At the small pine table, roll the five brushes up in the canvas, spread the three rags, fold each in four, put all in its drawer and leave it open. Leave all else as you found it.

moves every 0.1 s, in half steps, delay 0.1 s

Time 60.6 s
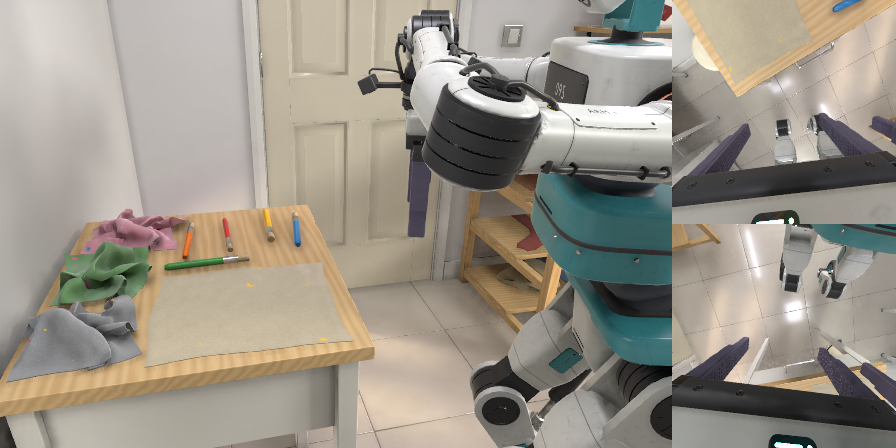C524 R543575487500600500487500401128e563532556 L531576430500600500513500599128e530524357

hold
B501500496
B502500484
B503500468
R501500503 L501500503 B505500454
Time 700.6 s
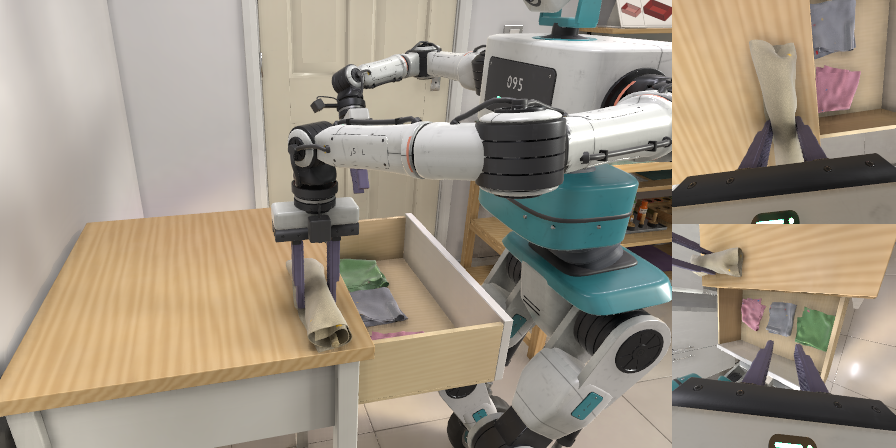C524 R514597516512585448482553583039e561534602 L490611422500600500598500522041e545532372

L500494500
L500496500500500500497
L500496500
L500496500500500500497
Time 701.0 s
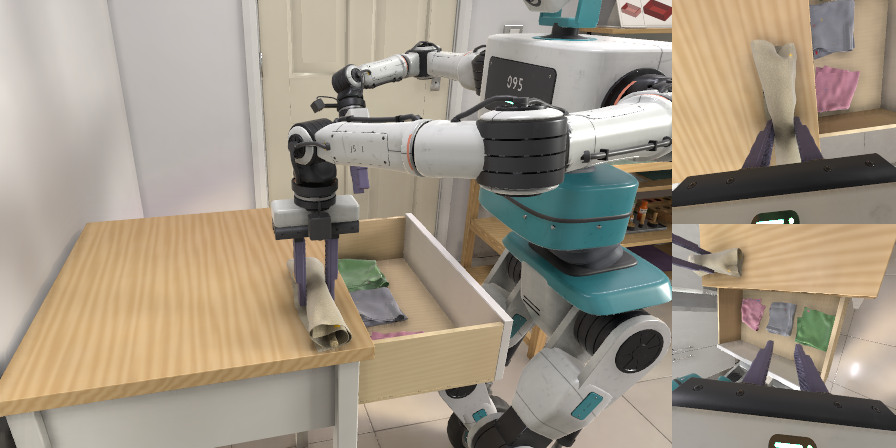C524 R514597516512585448482553583039e561534602 L490610422500600500598500522035e545531371

L500496500
L500498500500500500497
L500498500
L500498500500500500497
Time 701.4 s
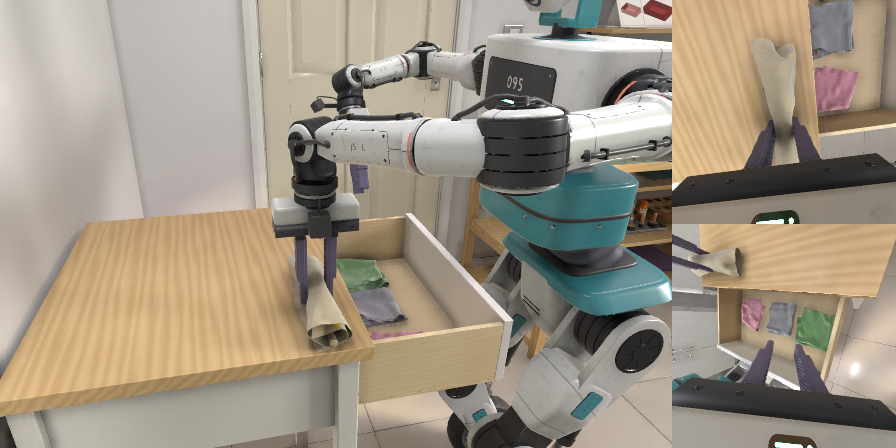C524 R514597516512585448482553583039e561534602 L490610422500600500598500522030e545531371

hold
hold
hold
hold
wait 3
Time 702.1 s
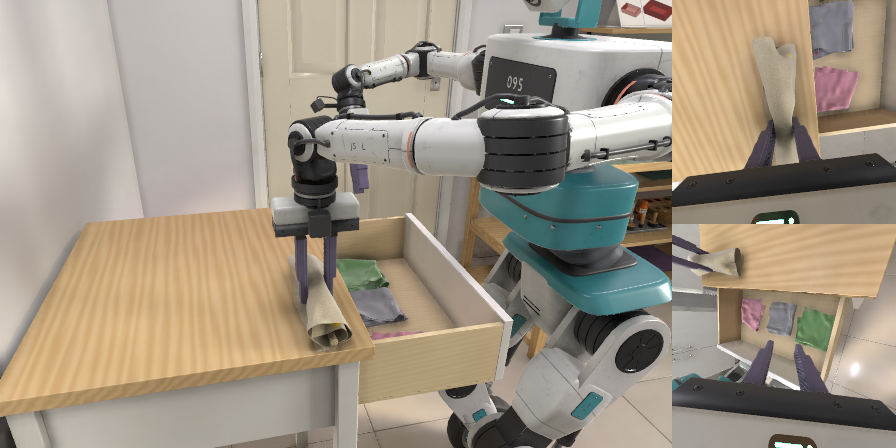C524 R514597516512585448482553583039e561534602 L490609422500600500598500522030e545531371

hold
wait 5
L500500500500500500494
hold
hold
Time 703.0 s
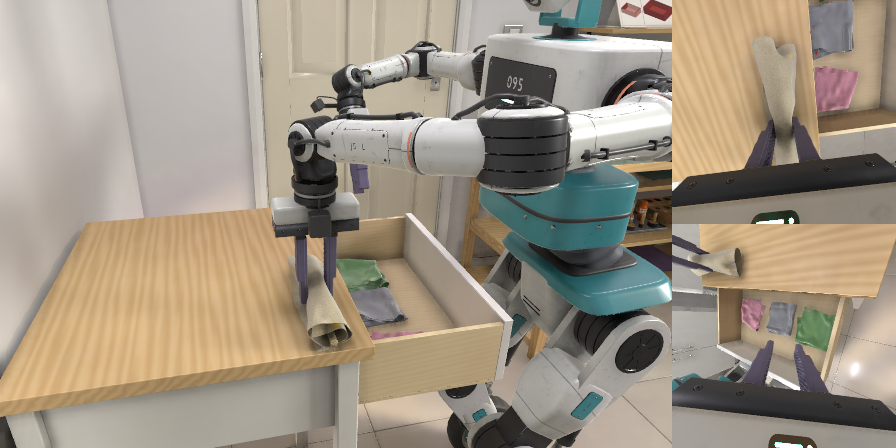C524 R514597516512585448482553583039e561534602 L490609422500600500598500522030e545531371

hold
hold
L500500500500500500494
hold
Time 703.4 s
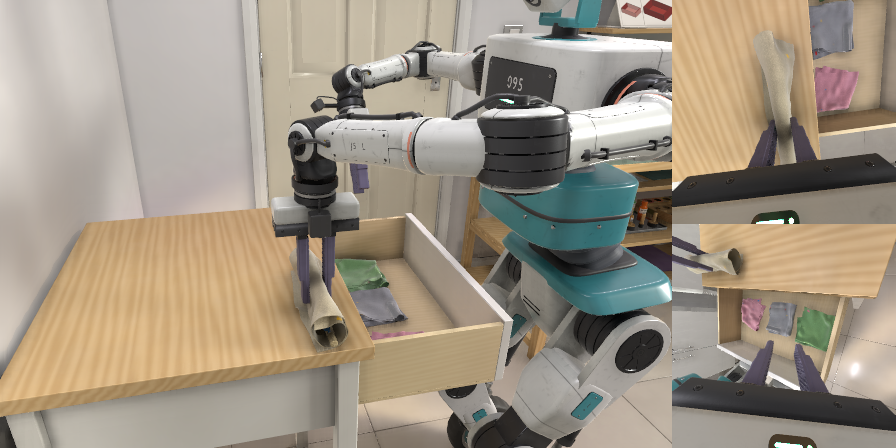C524 R514597516512585448482553583039e561534602 L490609422500600500598500522022e545531371

L500504500500500500494
hold
L500504500501500498494
hold
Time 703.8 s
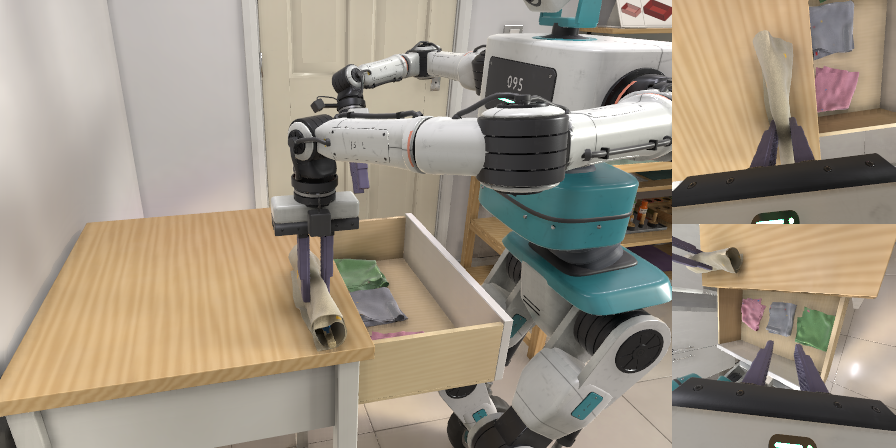C524 R514597516512585448482553583039e561534602 L490609422499600500598501522021e545531371

hold
hold
hold
L501502498
L501500498
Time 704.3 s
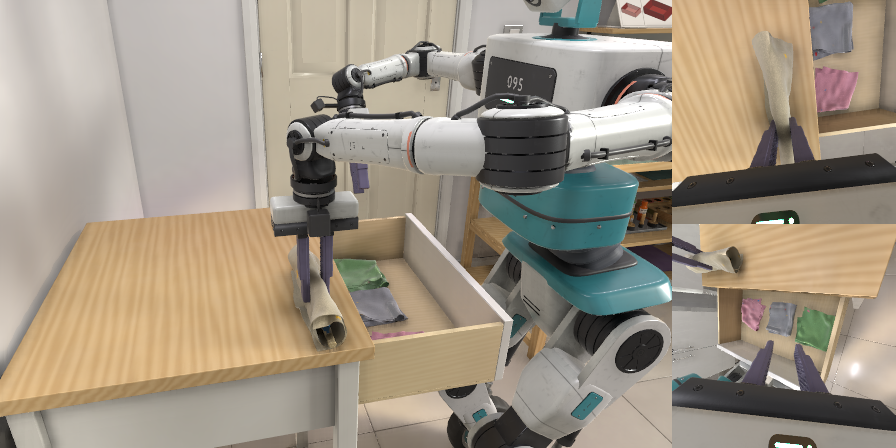C524 R514597516512585448482553583039e561534602 L490609422500600501598500522021e545531371

hold
L500498500
L500496500
L500494500
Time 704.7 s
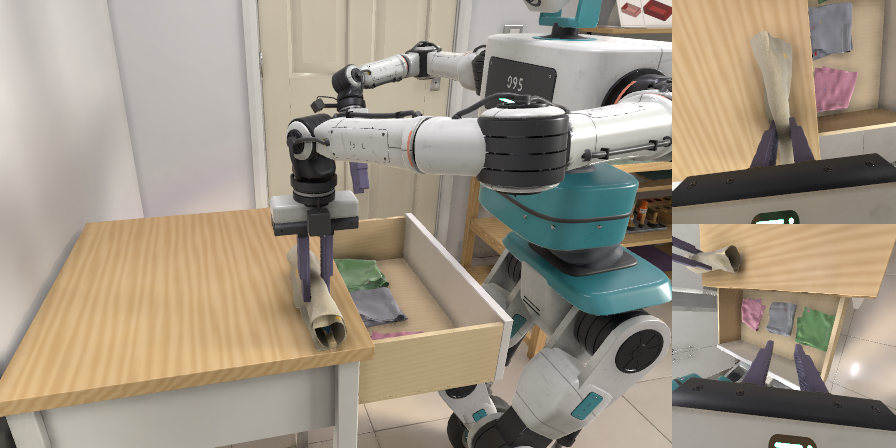C524 R514597516512585448482553583039e561534602 L490609422500600501598500522020e545531371

L500494500
L500494500
L500494500
L500494500
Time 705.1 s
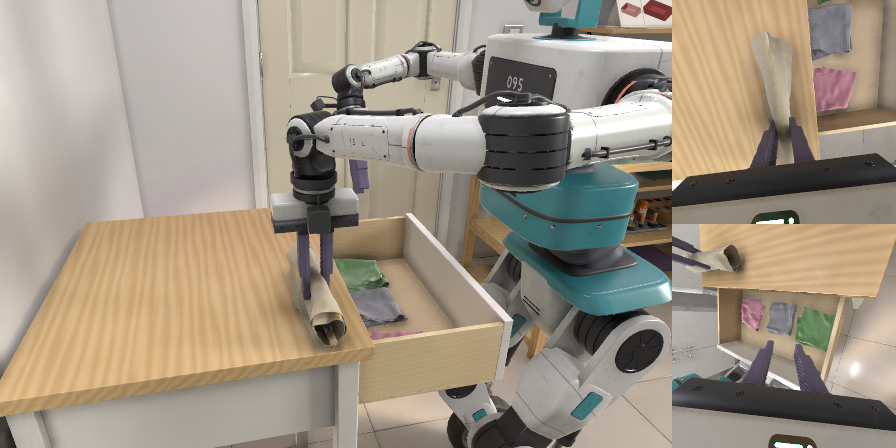C524 R514597516512585448482553583039e561534602 L490607422500600501598500522020e546530371

L500494500
hold
hold
L500498500
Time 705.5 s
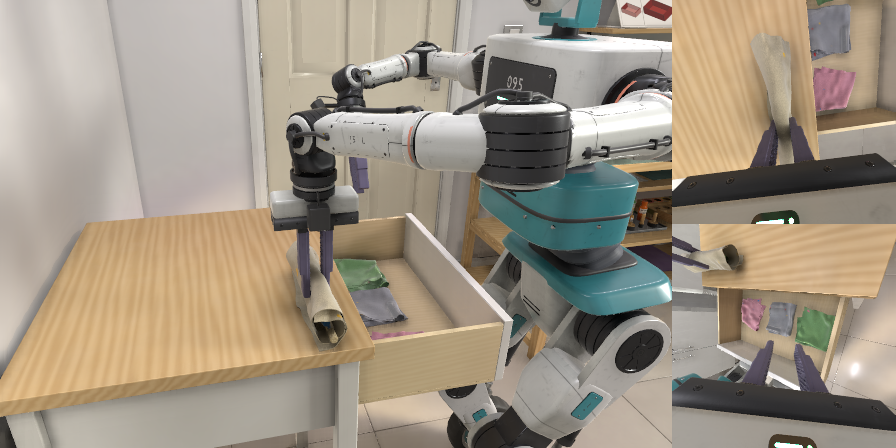C524 R514597516512585448482553583039e561534602 L490607422500600501598500522020e546530371

hold
hold
hold
hold
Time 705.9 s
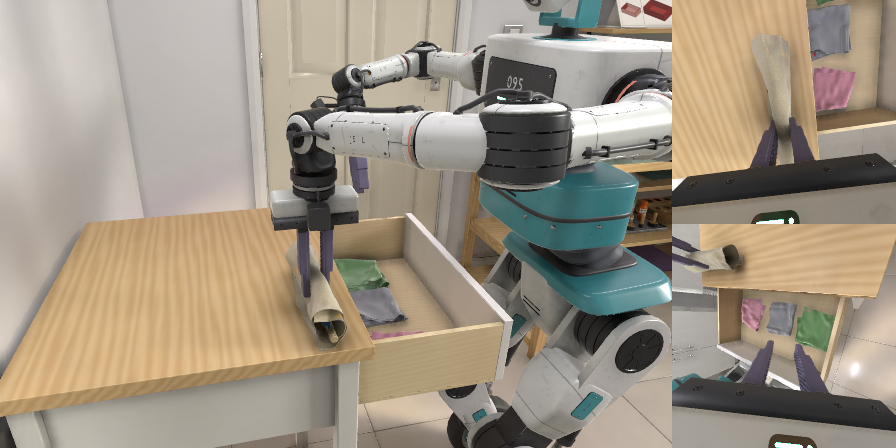C524 R514597516512585448482553583039e561534602 L490606422500600501598500522020e546530371

hold
hold
hold
hold
hold
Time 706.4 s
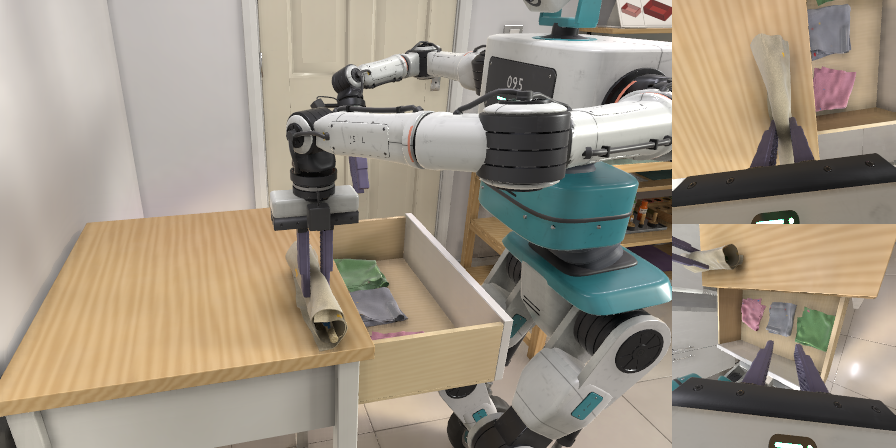C524 R514597516512585448482553583039e561534602 L490606422500600501598500522020e546530371

hold
hold
hold
hold
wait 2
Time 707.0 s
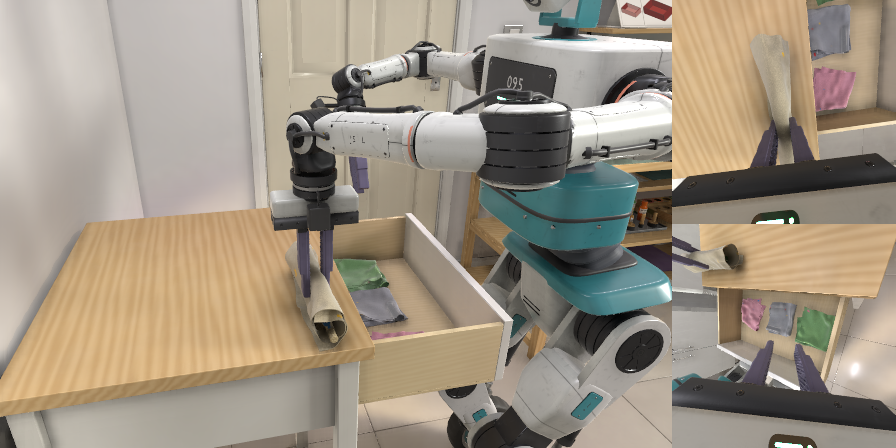C524 R514597516512585448482553583039e561534602 L490606422500600501598500522020e546530371

hold
hold
hold
hold
hold
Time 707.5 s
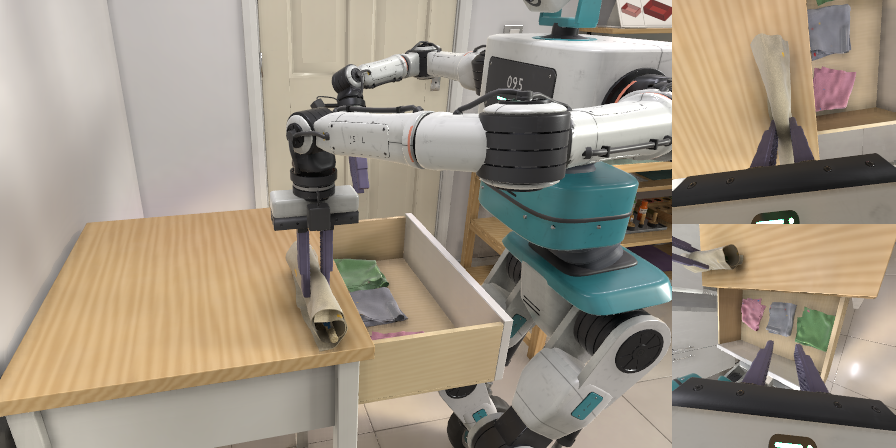C524 R514597516512585448482553583039e561534602 L490606422500600501598500522020e546530371

hold
hold
hold
hold
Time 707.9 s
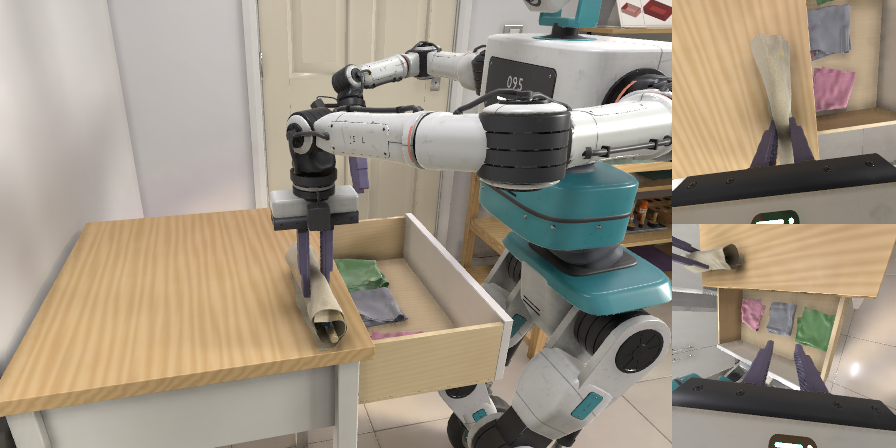C524 R514597516512585448482553583039e561534602 L490606422500600501598500522020e546530371

hold
hold
hold
hold
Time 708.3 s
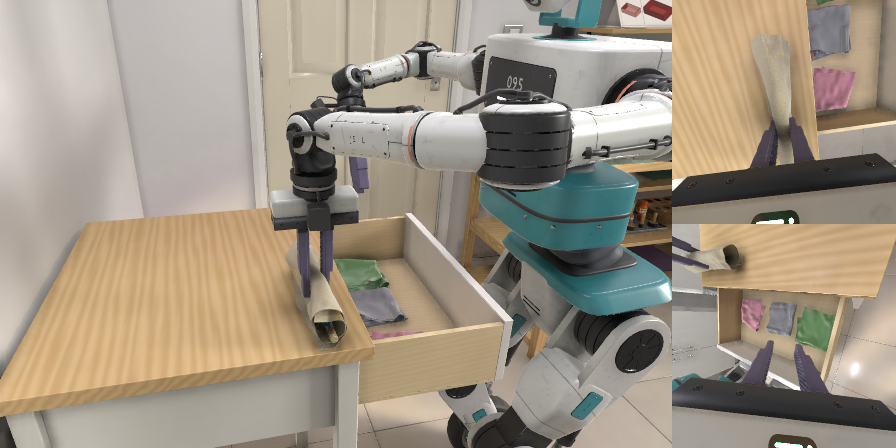C524 R514597516512585448482553583039e561534602 L490606422500600501598500522020e546530371

hold
hold
hold
hold
hold
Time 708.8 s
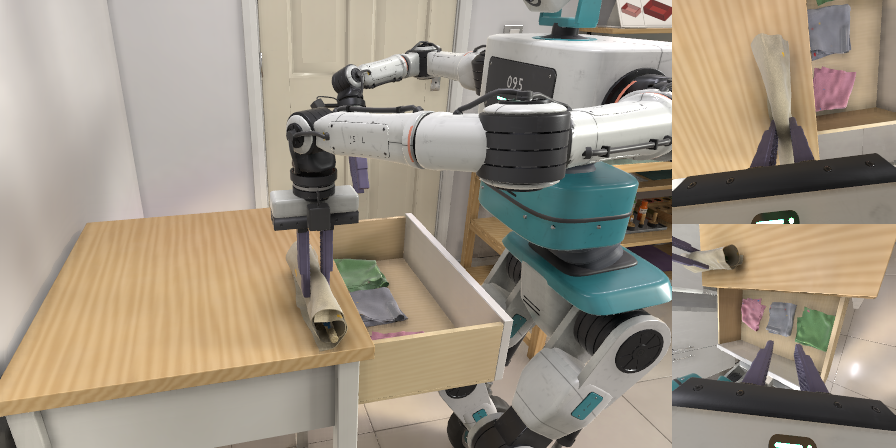C524 R514597516512585448482553583039e561534602 L490606422500600501598500522020e546530371

hold
hold
hold
hold
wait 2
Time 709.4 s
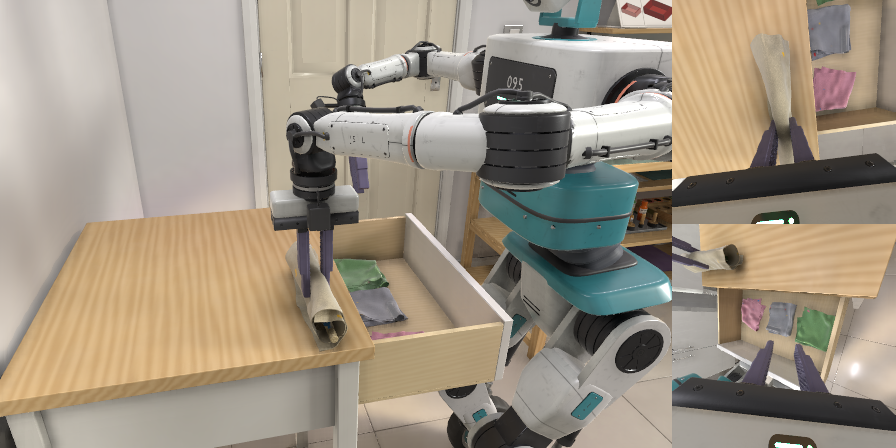C524 R514597516512585448482553583039e561534602 L490606422500600501598500522020e546530371

hold
hold
hold
hold
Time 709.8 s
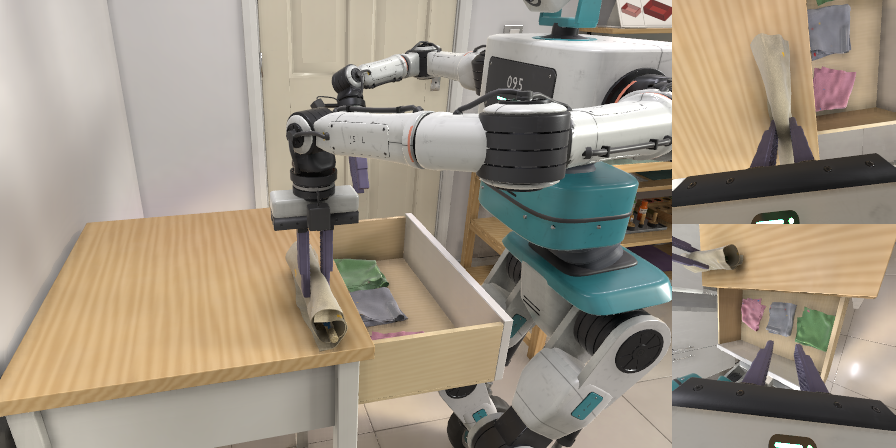C524 R514597516512585448482553583039e561534602 L490606422500600501598500522020e546530371

hold
hold
hold
hold
hold
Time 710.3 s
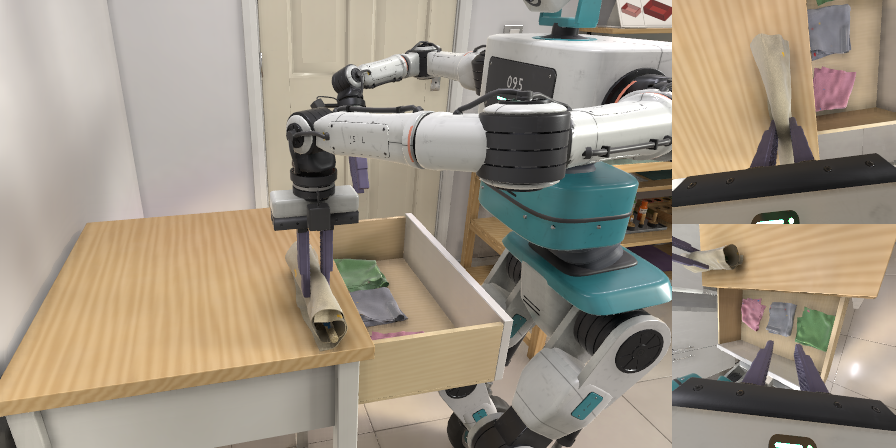C524 R514597516512585448482553583039e561534602 L490606422500600501598500522020e546530371

hold
hold
hold
hold
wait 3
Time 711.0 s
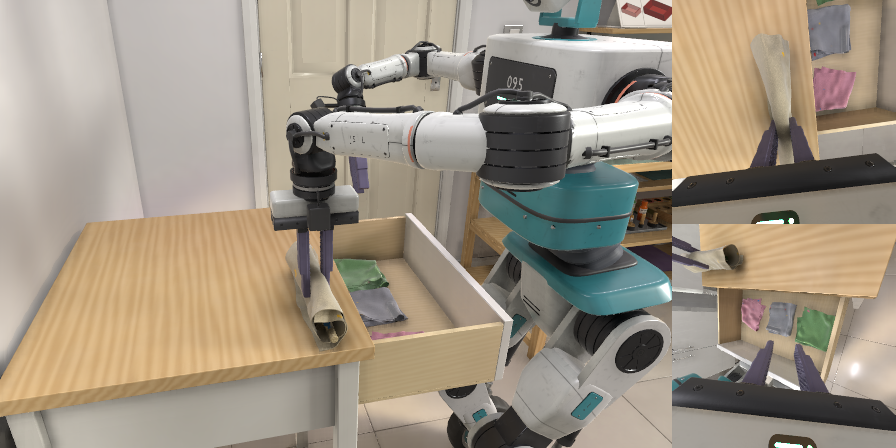C524 R514597516512585448482553583039e561534602 L490606422500600501598500522020e546530371

hold
hold
hold
hold
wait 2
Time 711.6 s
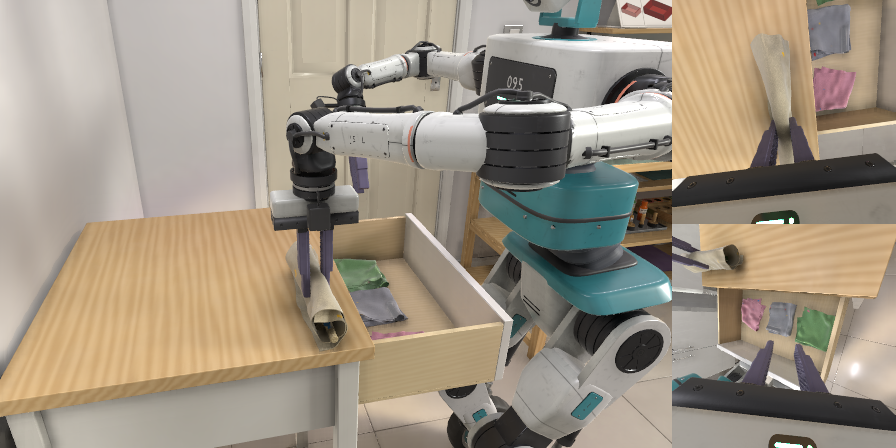C524 R514597516512585448482553583039e561534602 L490606422500600501598500522020e546530371

hold
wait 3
L502498501
L502494501
L503488502e499486502
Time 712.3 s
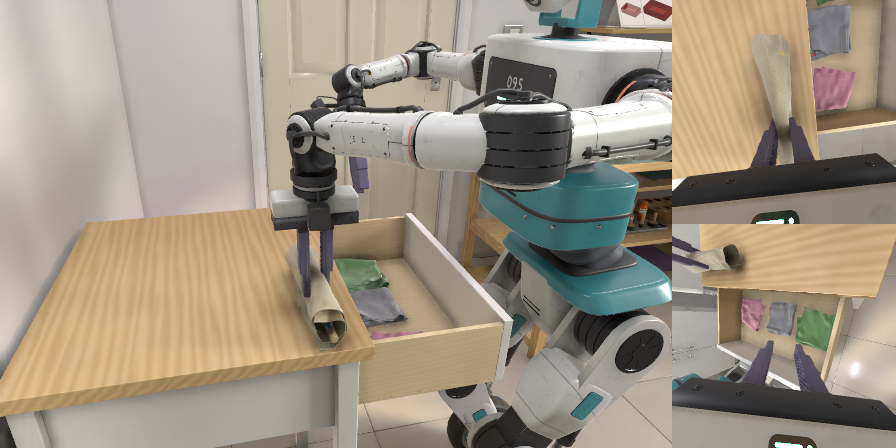C524 R514597516512585448482553583039e561534602 L490606422500600501598500522020e546530371

L505484503
L507482504
L510482503
L510482503
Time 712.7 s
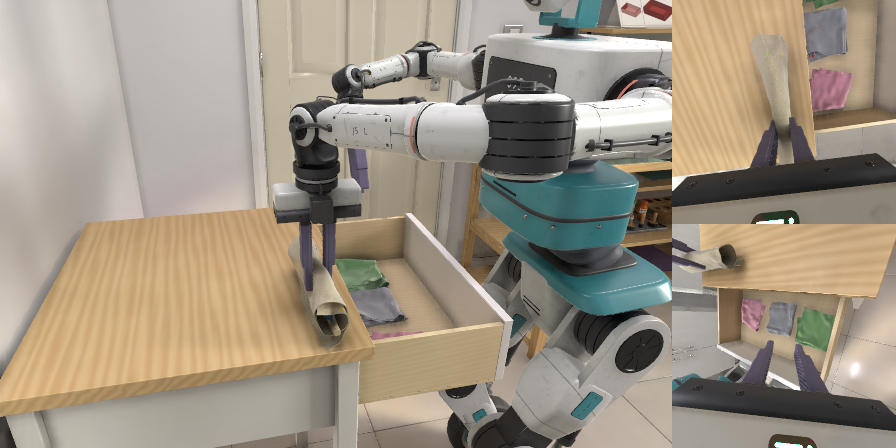C524 R514597516512585448482553583039e561534602 L492603422500600501598500522020e546527371

L510482506
L510484506
L510488506498500499500
L512492507
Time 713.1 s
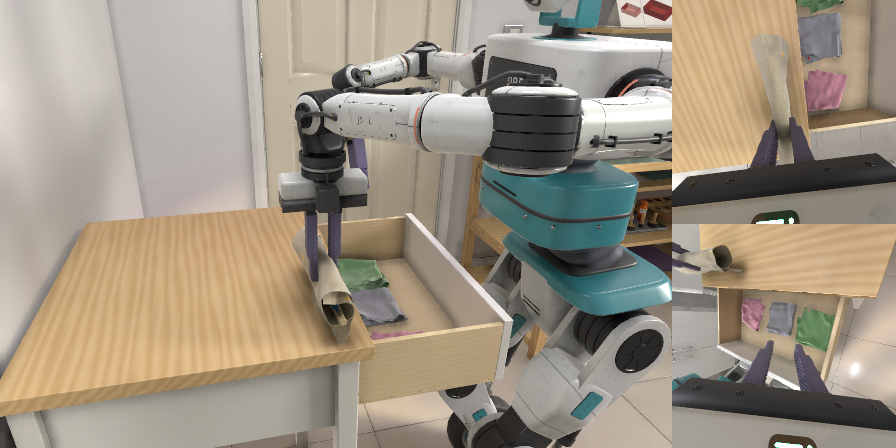C524 R514597516512585448482553583039e561534602 L494600423500600501598500522020e547526370

L514492508
L517492510
L518494513
L519494514
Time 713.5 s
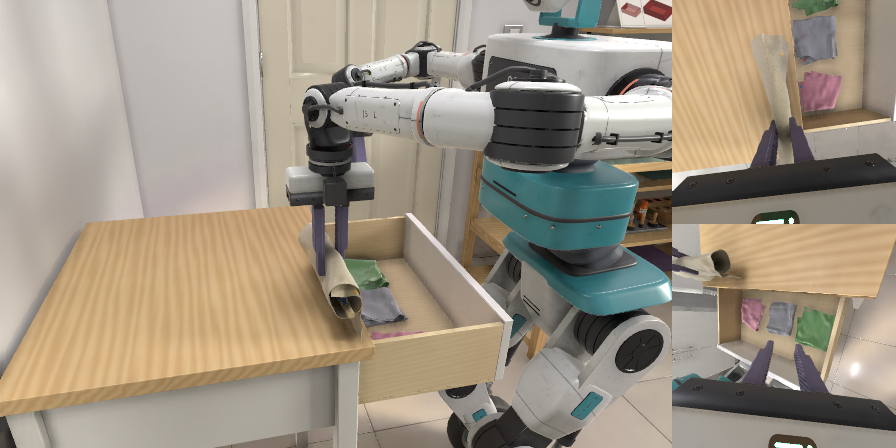C524 R514597516512585448482553583039e561534602 L497598425500600500598500522020e547525370

L523494516
L525496517
L525496517
L525496517
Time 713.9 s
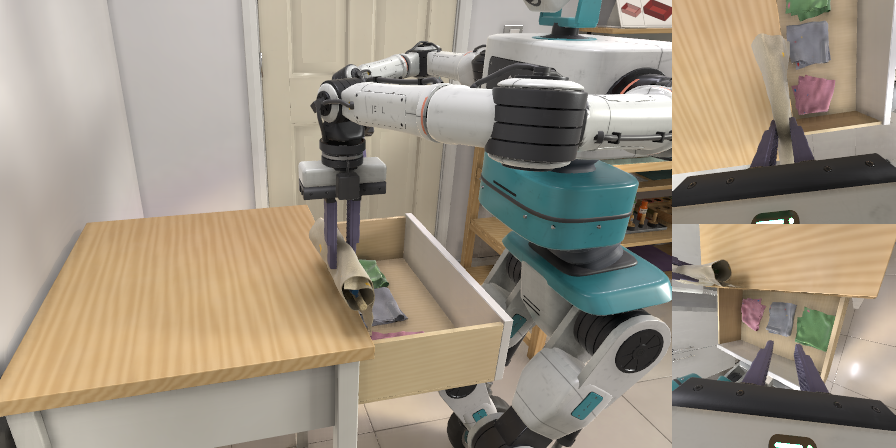C524 R514597516512585448482553583039e561534602 L501597428500600500598500522020e547524370

L525496517
L525498517e502488501
L525500517e501488503
L525500520e499496502
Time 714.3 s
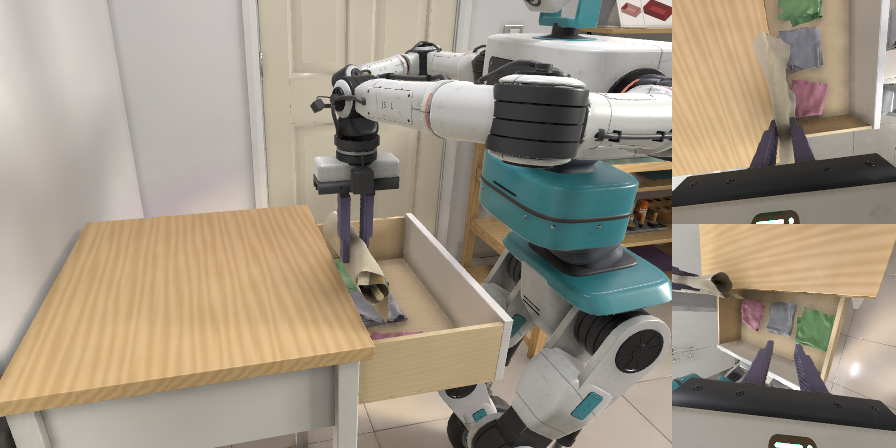C524 R514597516512585448482553583039e561534602 L507596433500600500598500522021e547522370

L527500521
L528504519
L529506522
L532506524
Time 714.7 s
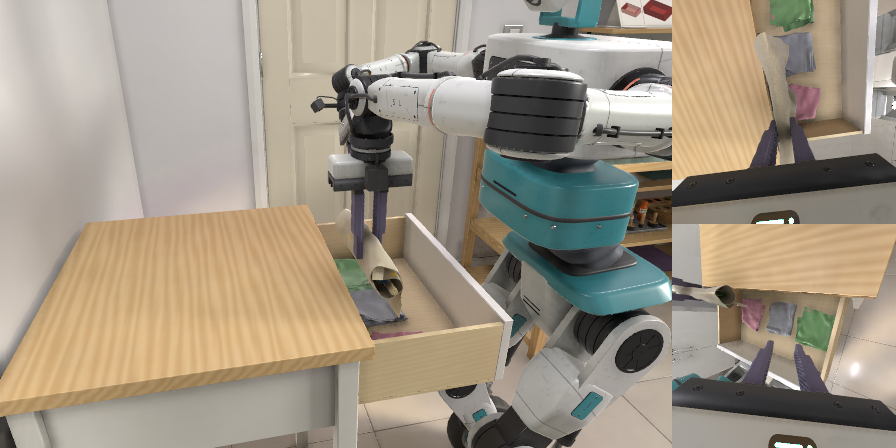C524 R514597516512585448482553583039e561534602 L513597437500600500598500522021e547522370

L532506524
L532508524
L534508525
L532508524
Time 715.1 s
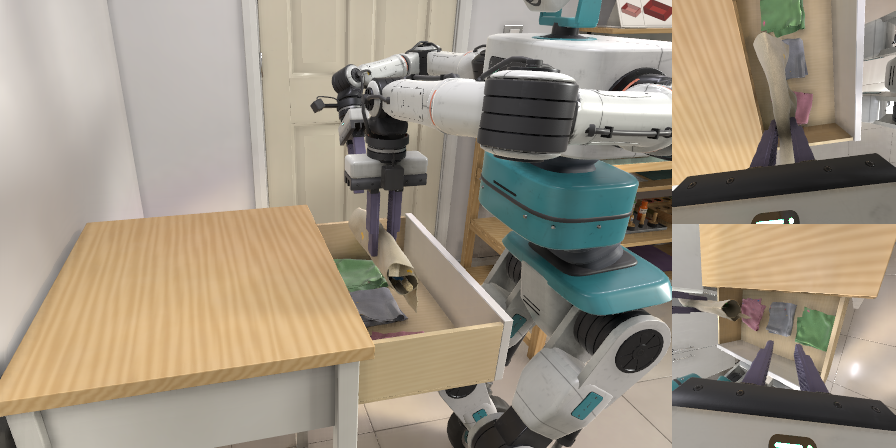C524 R514597516512585448482553583039e561534602 L520599442500600500598500522021e546523372

L529508522
L528508519
L525508517
L521506515
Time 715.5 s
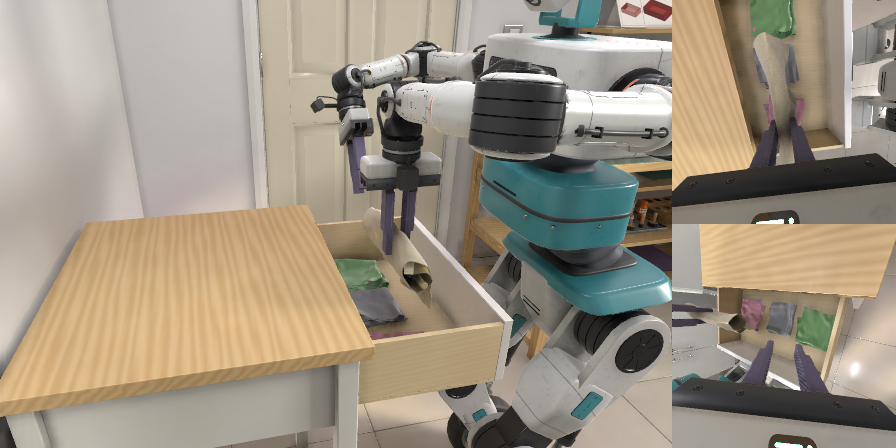C524 R514597516512585448482553583039e561534602 L526600447500600500598500522021e544523375

L518504513
L513504510
L508502507
hold
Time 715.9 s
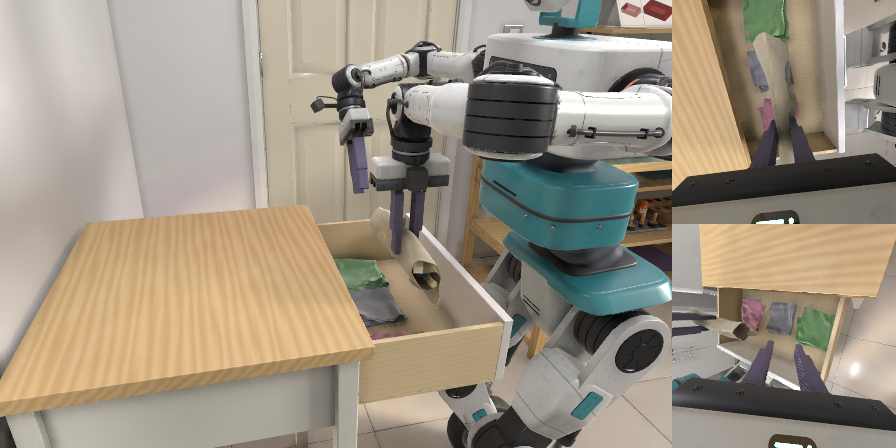C524 R514597516512585448482553583039e561534602 L530602450500600500598500522021e543524377

hold
hold
hold
hold
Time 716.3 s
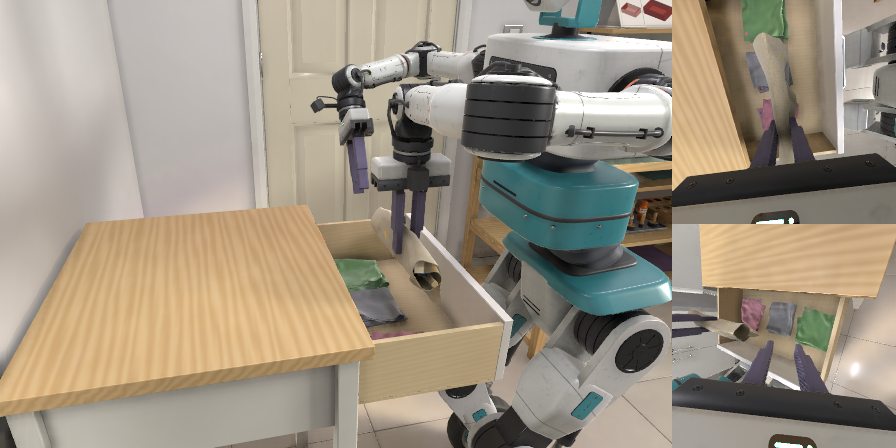C524 R514597516512585448482553583039e561534602 L531602451500600500598500522021e543524377

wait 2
L503506502e500494500
L507512504
L511520509501500498500
L514528511
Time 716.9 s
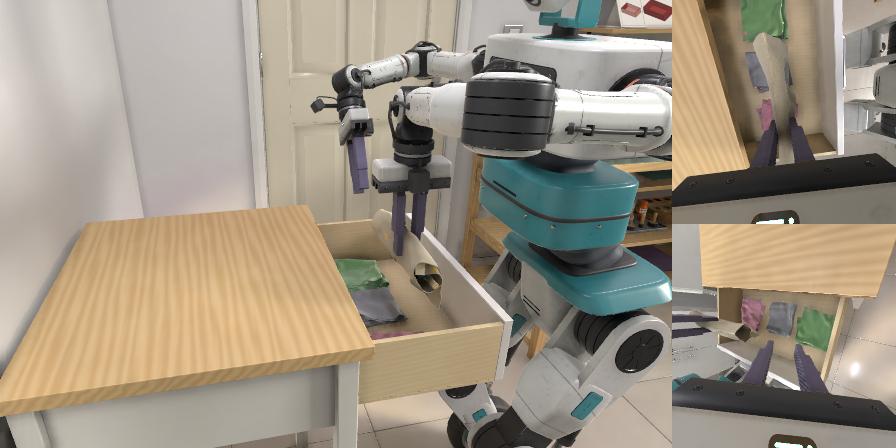C524 R514597516512585448482553583039e561534602 L531603451500600500598500522021e543524378

L518534513501500498500
L521540515502500497500
L521544515500500496500
L519544514500500496500
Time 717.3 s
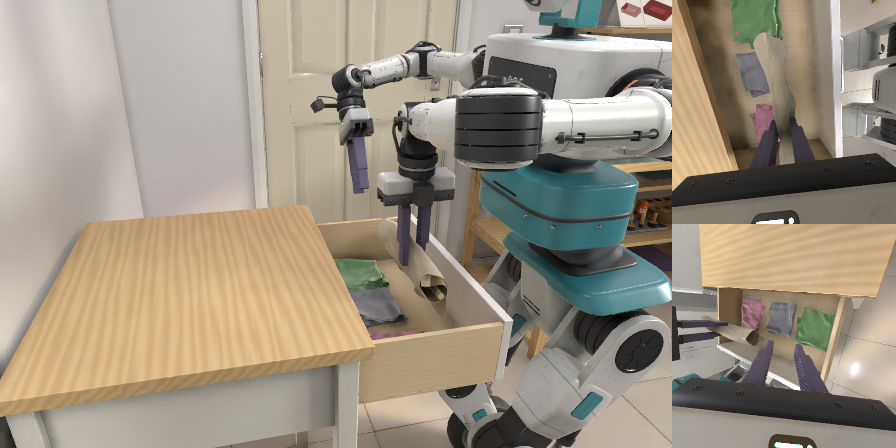C524 R514597516512585448482553583039e561534602 L535611454502600501598498522021e541528380

L515540514502500497500
L513538513502500497500
L510536511
L506534509501500498500
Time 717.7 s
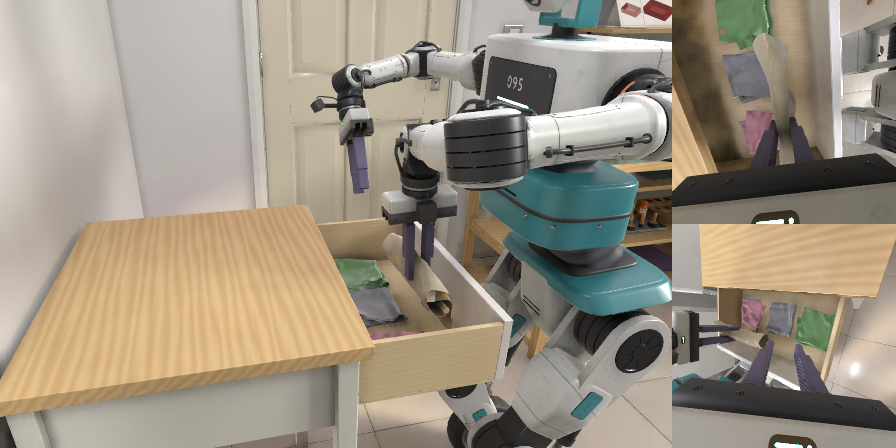C524 R514597516512585448482553583039e561534602 L539620457505600501597494522021e540535383

L504532509502500497500
L505534508500500496500
L505534508500500496500
L503530507e498514511
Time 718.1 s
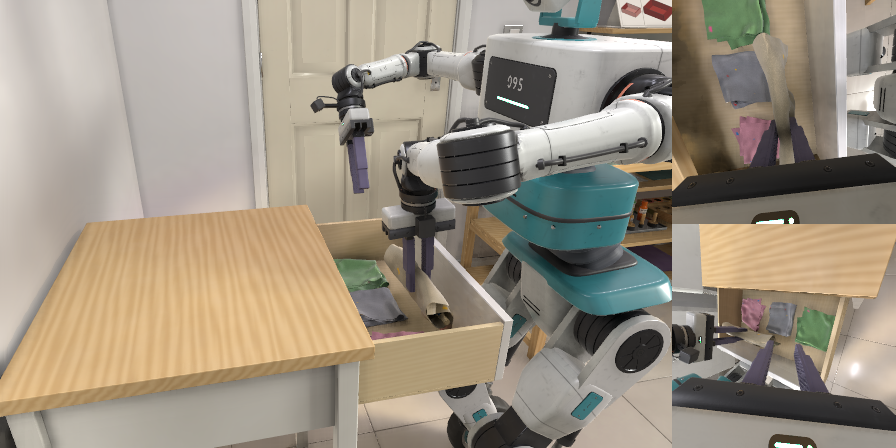C524 R514597516512585448482553583039e561534602 L540627458508600502597492522021e539540385

L504526505502500497500
L507522504502500497500
L510520503500500496500
L510518503500500496500
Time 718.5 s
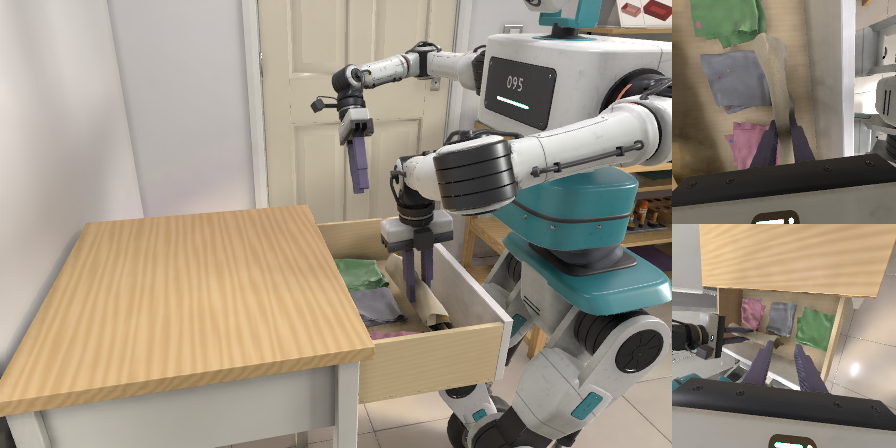C524 R514597516512585448482553583039e561534602 L541634460511599503597489522021e539544387

L512514503501500494500
L517514503501500494500
L517512503501500494500
L517512503502500492500
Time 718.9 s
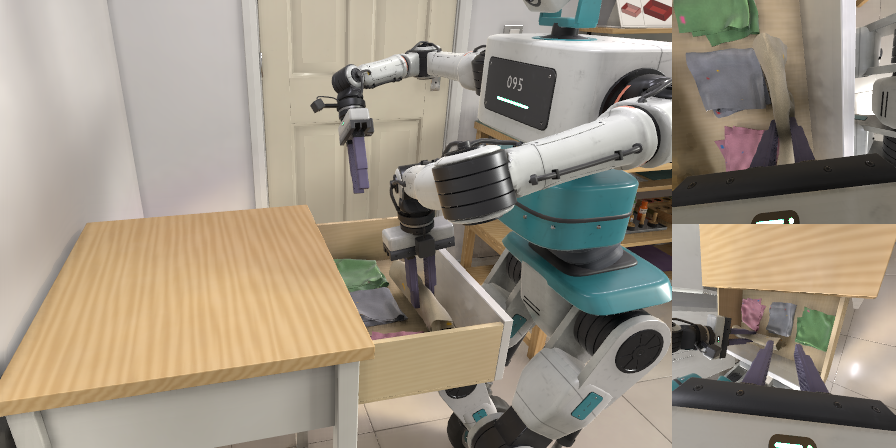C524 R514597516512585448482553583039e561534602 L544638461515599503596485522021e540547387

L517510503502500492500
L516510505501500494500
L514510504501500494500
L514510504501500494500
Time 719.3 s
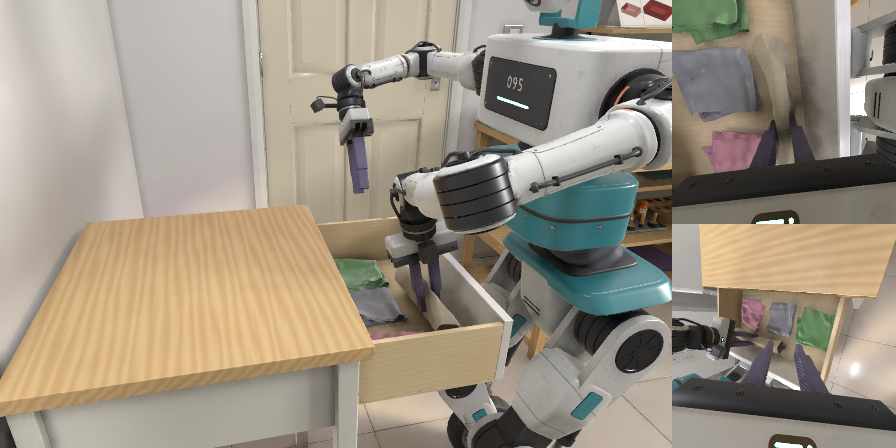C524 R514597516512585448482553583039e561534602 L548640461520598505595479522021e540550388

L511508502500500496500
L508506502500500496500
L506508501
L503508502501500498500
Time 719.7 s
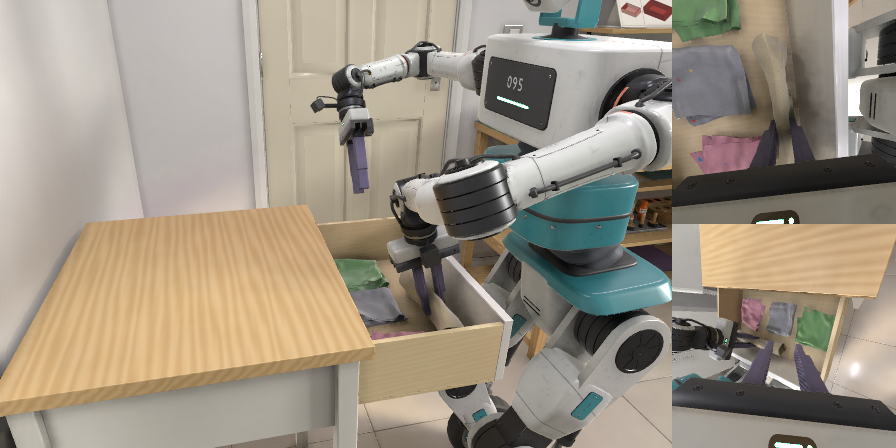C524 R514597516512585448482553583039e561534602 L550642462524597505595476521021e541552388

L502508501501500498500
L503506499502500497500
L503506499
L502506501
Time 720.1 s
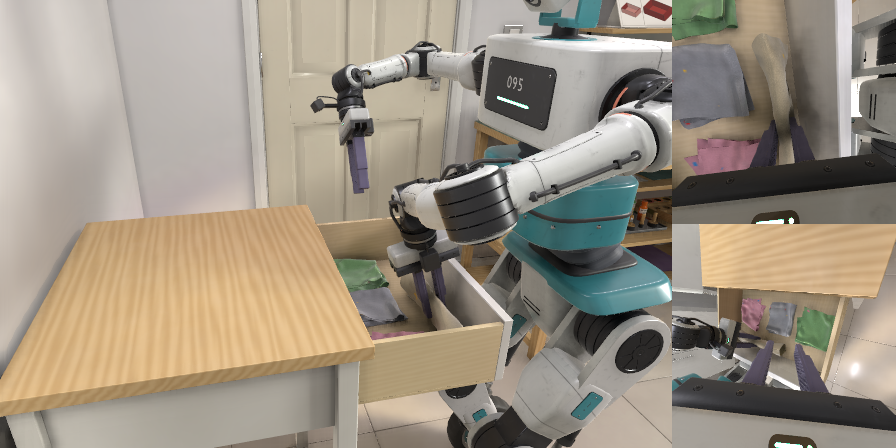C524 R514597516512585448482553583039e561534602 L551644462526596506594473521021e541554388

L502504501
hold
L500500500499500497500
hold
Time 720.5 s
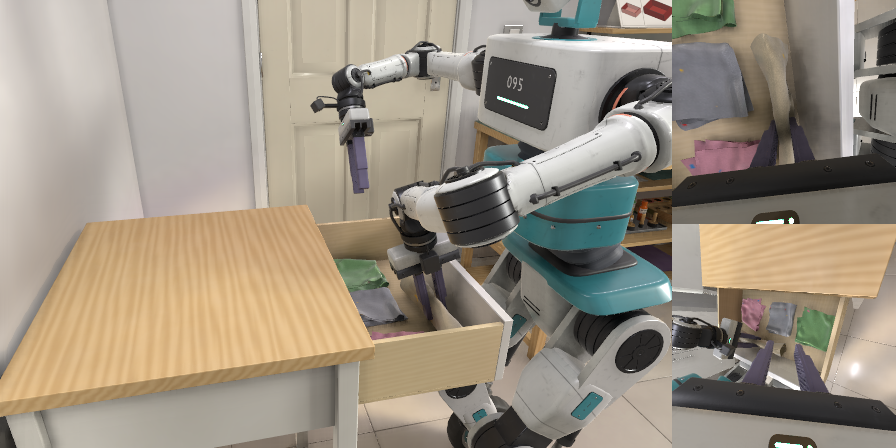C524 R514597516512585448482553583039e561534602 L551645462526596506594473521021e541554388

L500500500500500500500
hold
hold
hold
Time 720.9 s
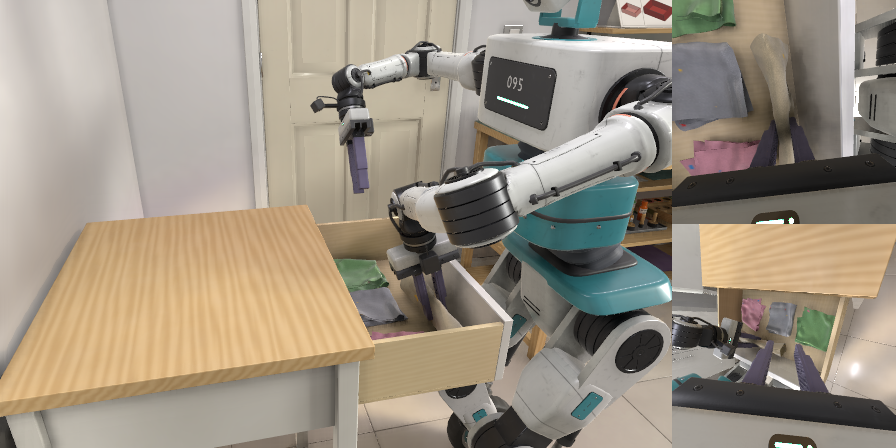C524 R514597516512585448482553583039e561534602 L551645462527596506594472521021e541554388

L500500500500500500514
L500500500500500500504
L500500500500500500508
hold
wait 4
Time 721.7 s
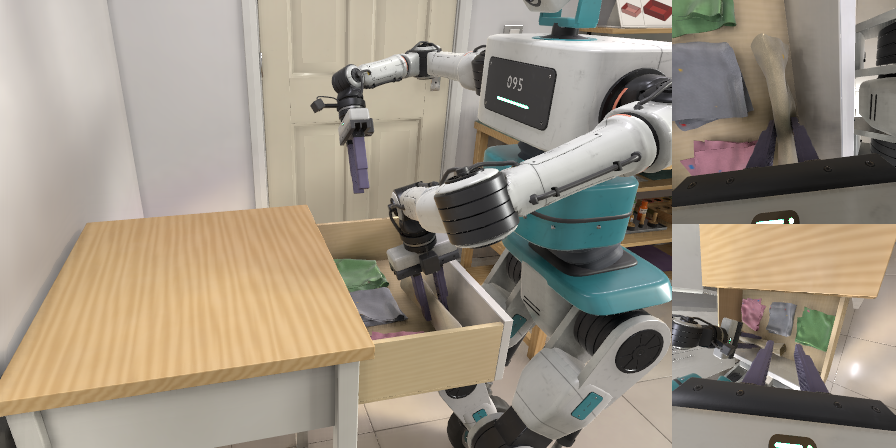C524 R514597516512585448482553583039e561534602 L551645462527596506594473521028e541554388

L500500500500500500505
hold
L498502499500500500504
hold
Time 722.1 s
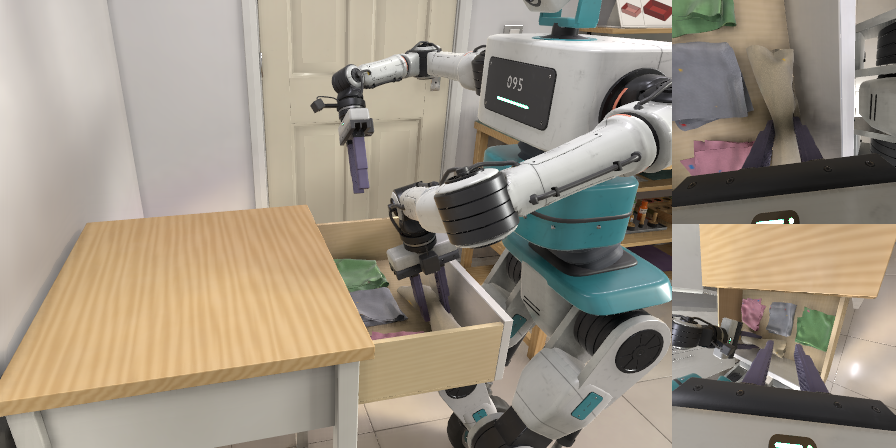C524 R514597516512585448482553583039e561534602 L551645462527596506594473521038e541554388

L498502499500500500504
hold
L500500500500500500503
L500500500
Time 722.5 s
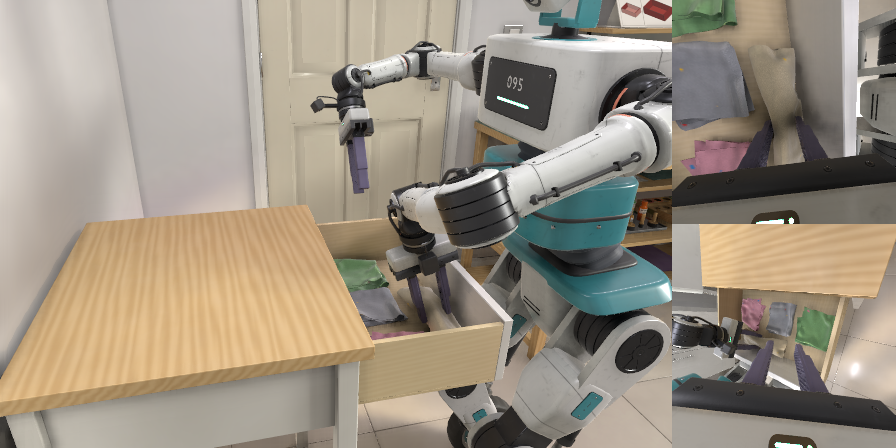C524 R514597516512585448482553583039e561534602 L551646462527596506594473521045e541555388

hold
L497500501
hold
L500500500
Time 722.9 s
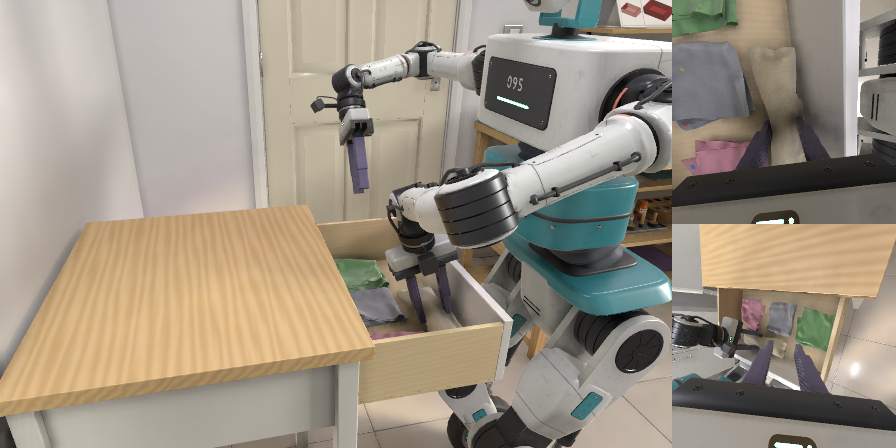C524 R514597516512585448482553583039e561534602 L551646462527596506594473521045e541555388

hold
hold
hold
L500496500
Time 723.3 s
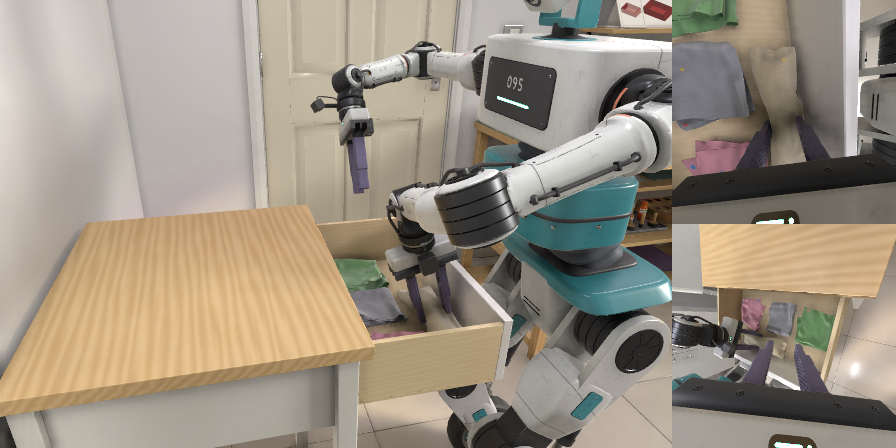C524 R514597516512585448482553583039e561534602 L551646462527596506594473521045e541555388

L498492499
L496486500
L494480499
L492474498e495478497
